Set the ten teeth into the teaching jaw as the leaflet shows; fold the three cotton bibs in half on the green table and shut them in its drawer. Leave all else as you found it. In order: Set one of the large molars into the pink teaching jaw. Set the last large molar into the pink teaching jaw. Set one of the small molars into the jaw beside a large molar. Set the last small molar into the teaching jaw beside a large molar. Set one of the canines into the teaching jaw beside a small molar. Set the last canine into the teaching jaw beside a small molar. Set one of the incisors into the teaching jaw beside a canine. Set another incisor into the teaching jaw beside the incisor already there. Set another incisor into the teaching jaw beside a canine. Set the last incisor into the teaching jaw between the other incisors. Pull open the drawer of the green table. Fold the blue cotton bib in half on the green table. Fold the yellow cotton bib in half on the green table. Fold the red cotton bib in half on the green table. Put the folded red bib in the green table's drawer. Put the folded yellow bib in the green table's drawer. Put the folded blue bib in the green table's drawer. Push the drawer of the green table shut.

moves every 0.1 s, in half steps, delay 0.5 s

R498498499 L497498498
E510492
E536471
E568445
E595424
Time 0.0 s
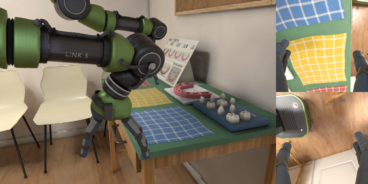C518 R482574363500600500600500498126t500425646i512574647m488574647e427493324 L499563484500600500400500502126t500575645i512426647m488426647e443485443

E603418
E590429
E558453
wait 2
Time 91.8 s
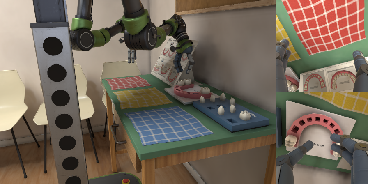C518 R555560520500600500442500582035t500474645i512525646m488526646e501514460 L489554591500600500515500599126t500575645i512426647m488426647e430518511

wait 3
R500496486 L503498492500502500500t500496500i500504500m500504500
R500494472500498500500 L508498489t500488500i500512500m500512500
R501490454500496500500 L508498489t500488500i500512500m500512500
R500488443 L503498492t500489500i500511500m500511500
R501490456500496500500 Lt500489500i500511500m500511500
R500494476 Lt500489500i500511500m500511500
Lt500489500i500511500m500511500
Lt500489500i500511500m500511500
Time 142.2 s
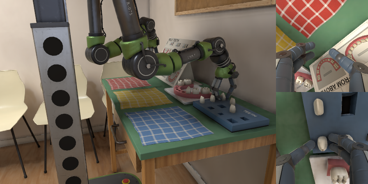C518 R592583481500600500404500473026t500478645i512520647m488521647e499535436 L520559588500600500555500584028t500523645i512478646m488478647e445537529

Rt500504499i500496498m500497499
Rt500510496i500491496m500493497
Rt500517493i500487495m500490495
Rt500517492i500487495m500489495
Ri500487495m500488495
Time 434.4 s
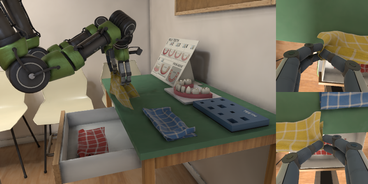C518 R483558464506600502530500405000t500493642i512509645m488510645e419532400 L466559520514599505530500405000t500503641i512494644m488494644e382535498

R483506451500500502500 L483506451497500506500
R483508451 L483506451
R483508451 L485506453497500506500
R483508449498500502500 L483508453497500506500
R483506449 L483508453497500506500
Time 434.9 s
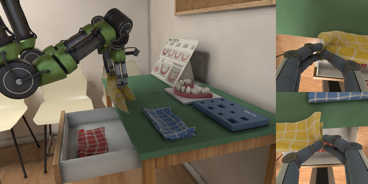C518 R479557453505600501530500405000t500493642i512509645m488510645e415534394 L463559510510599504529500404000t500503641i512494644m488494644e379536494

R481508449 L483508451497500506500
R483506453500500502500 L485506453
R484506457 L486506458497500504500
R487504464 L487504464497500504500
R488504472498500502500 L490504472
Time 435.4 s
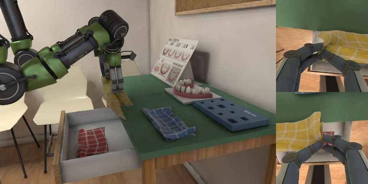C518 R476559442504600501530500405000t500493642i512509645m488510645e408536389 L460560499506600502529500404000t500503641i512494644m488494644e375537491

R491504478 L491502480500500502500
L494502489t500488494
R497500493
hold
Li500512495
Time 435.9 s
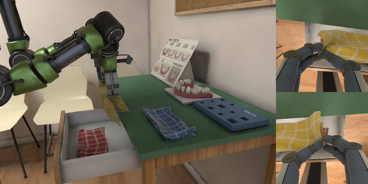C518 R473561433503600501530500405000t500493642i512509645m488510645e403537385 L457562490503600501529500404000t500503641i512494644m488494644e371537489

Lm500512495
hold
hold
Lt500487493
Lm500512494
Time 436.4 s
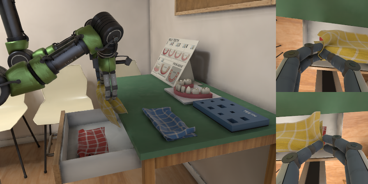C518 R472561430502600500530499405000t500493642i512509645m488510645e401537384 L456563488502600501530500404000t500503641i512494644m488494644e370537489

hold
hold
R498504500 L498502498
R496510499502500500500 L498508498
R494516497 L498516500
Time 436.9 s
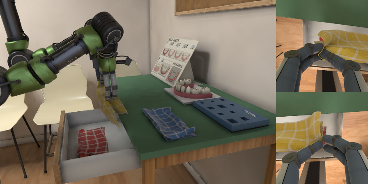C518 R472561430502600500530499405000t500493642i512509645m488510645e401537384 L456563488502600501529500404000t500504642i512494644m488494645e370537489

R494522497 L498522500500500502500
R494528497 L496530499
R492534499 L496536497
R492538499500500502500 L496538497500498502500
R490540499 L498540500
R492540497 L500540500
R494540497 L502540500
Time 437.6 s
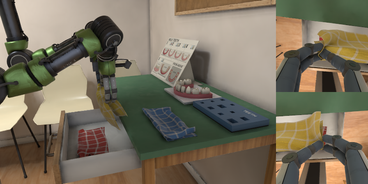C518 R471564430502600501530500405000t500493642i512509645m488510645e400537384 L456566488501600500529500404000t500504642i512494644m488494645e369537489

R500538500 L504538501500500500500
R504538501 L508536501
R508538503500500500500 L510536503
R510538501 L512536504
R512538504 L512536504
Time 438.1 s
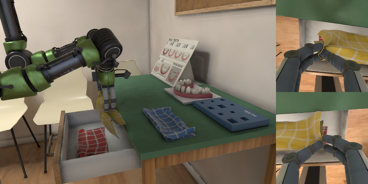C518 R470573430501600500530500405000t500493642i512509645m488510645e397537383 L456574487500600500530500405000t500504642i512494644m488494645e368537488

R512536502 L508536501
R510536501 L498534498
R502536500 L487530494
R490534497 L475526492
R477528493 L467520489
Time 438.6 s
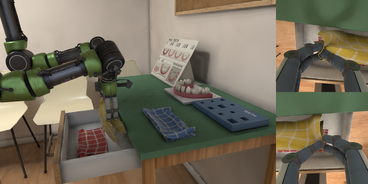C518 R472582430500600500530500405000t500493642i512509645m488510645e397537382 L458583488500600500530500405000t500504642i512494644m488494645e368537489

R469522489 L463518489
R465518489 L463516489
R463518489 L463516489
R463518489 L463516489
R463518489 L465518489
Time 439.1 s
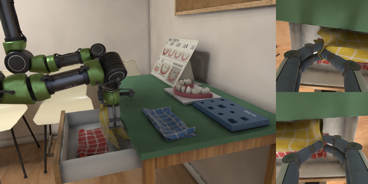C518 R472590430500600500530500405000t500493642i512509645m488510645e397537383 L456590487500600500530500405000t500504642i512494644m488494645e367537488

R465518489 L465520489
R465520489 L467520489
R467522489 L467522489
R467524489 L469524489
R469524491 L467526489
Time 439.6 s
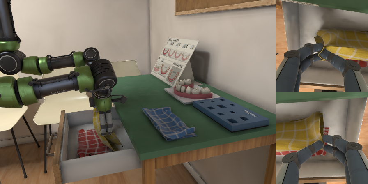C518 R466594428500600500530500405000t500493642i512509645m488510645e390537380 L449594485500600500530500405000t500504642i512494644m488494645e359537487

R469526491 L469528491
R469526491 L469528491
R467526489 L471526492
R469526491 L471526492
R469526491 L469526491
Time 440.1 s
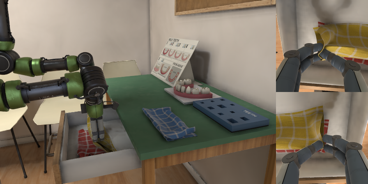C518 R458600426500600500530500405000t500493642i512509645m488510645e384537377 L442599482500600500530500405000t500504642i512494644m488494645e352536486

R469526491 L469526491
R473524492 L473524492
R475520492 L477520493
R482514495 L483514493
R486510496 L486510496
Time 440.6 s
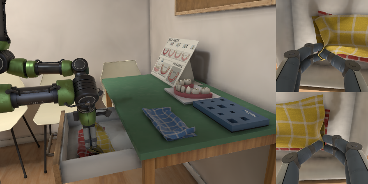C518 R451606424500600500530500405000t500493642i512509645m488510645e378536375 L435605481500600500530500405000t500504642i512494644m488494645e346536485

hold
hold
R498500500
hold
hold
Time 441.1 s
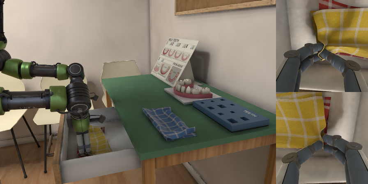C518 R446610422500600500530500405000t500493642i512509645m488510645e374535373 L430610479500600500530500405000t500504642i512494644m488494645e342535485

R498502500 L496502499
R500506500 L492506497
R500508500 L490508497
R500508500 L490508497
R500508500 L490506497
R500506500 L490506497
R500504500
L496502499
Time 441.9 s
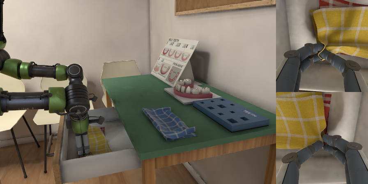C518 R445611422500600500530500405000t500493642i512509645m488510645e373534373 L429611479500600500530500405000t500504642i512494644m488494645e341534485

hold
hold
hold
hold
Rt500509496i500491496m500491496 Lt500493497i500507497m500507497
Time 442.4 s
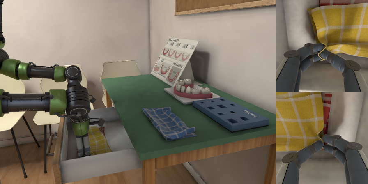C518 R446613422500600500530500405000t500493642i512509645m488510645e374535373 L427612478500600500530500405000t500504642i512494644m488494645e339534485

Rt500498501i500499500m500499500 Lt500504501i500498500m500498500
Rt500491503i500505501m500505501 Lt500512504i500491502m500491502
Rt500489504i500507502m500506502 Lt500514504i500490502m500490502
Rt500491503 Lt500512504i500491502m500491502
Rt500496501i500503501m500503501 Lt500505501i500496501m500496501
Lt500501500m500499500
Rt500497500i500504500m500504500 Lt500503500i500496500m500496500
R501500496t500496500m500504500 L498500502t500503500
R501500494 L497500506
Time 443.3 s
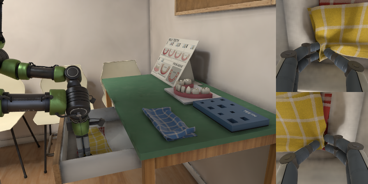C518 R446613422500600500530500405011t500485645i512514646m488514646e374535373 L427613478500600500530500405011t500515645i512487646m488487646e339534485

R501500492t500495500i500506500m500506500 L497500508t500505500i500495500m500495500
R501498492t500497500i500504500m500504500 L497498508t500503500i500497500m500497500
R501498492t500494500i500506500m500506500 L497498506t500506500i500494500m500494500
R501496494t500497500i500503500m500503500 L497496506t500503500i500497500m500497500
R501494496t500496500i500504500m500504500 L497494504t500504500i500496500m500496500
R500488498t500497500i500503500m500503500 L498488502i500497500m500497500
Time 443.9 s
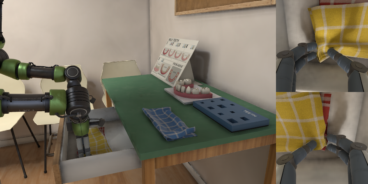C518 R446613422500600500530500405021t500480646i512518647m488518647e374535373 L427613478500600500530500405021t500520646i512481647m488481647e339534485

R498480498 L498480500
R498470500t500498500i500502500m500502500 L500470500t500502500i500498500m500498500
R498458500 L500458500
R500446500t500498500i500502500m500502500 L500446500t500502500i500498500m500498500
R500436500 L498436500
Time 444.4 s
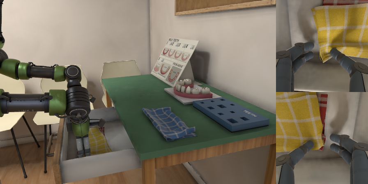C518 R446613420500600501530500405033t500474646i512525647m488525647e374534374 L427612480500600500530500405033t500526646i512475647m488475647e339534484

R500430500m500502500 L500430500t500502500i500498500
R500430500i500501500 L498432500
R500436500t500499500i500501500 L500436500m500499500
R498448500 L498448500
R498460500 L500458500
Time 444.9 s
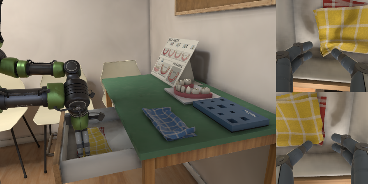C518 R446607420501600500530500405039t500471646i512528647m488527647e372534373 L427606480500600500530500405039t500529646i512473647m488473647e337533484

R498476500 L498476500
L500488500
hold
hold
hold
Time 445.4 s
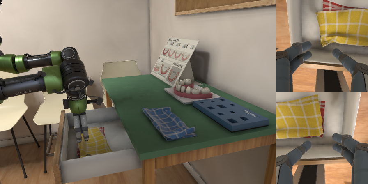C518 R446591420501600501530500405043t500469646i512529647m488529647e371534373 L427591480500600500530500405043t500531646i512471647m488471647e336533483

L498500500
hold
R502494498t500503499i500498499m500498499 L500494500t500497499i500502499m500503499
R506484499t500509497i500493498m500493498 L506484499t500491498i500506499m500507499
R512470498t500503499i500497499m500497499 L514470498t500497499i500502499m500503499
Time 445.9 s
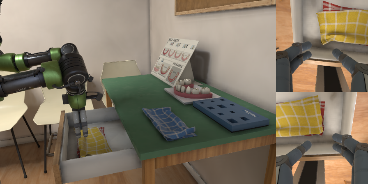C518 R446588420500600500530500405043t500469646i512529647m488529647e371534373 L427588480500600500530500405043t500531646i512471647m488471647e336533483

R518456499t500509498i500493499m500493499 L523456497t500492498i500506499m500506499
R535452497t500500501i500500501m500500501 L539452496t500502501i500500501m500499501
R557454496t500506499i500495500m500495500 L562456493500502498500i500500501m500499501
R578466495501500496500t500496502i500503501m500503501 L582468492501502496500
R588478495 L593480489501500494500m500499500
R592488495501500494500 L597488488501500494500
R592492495501500494500 L597492488503500492500
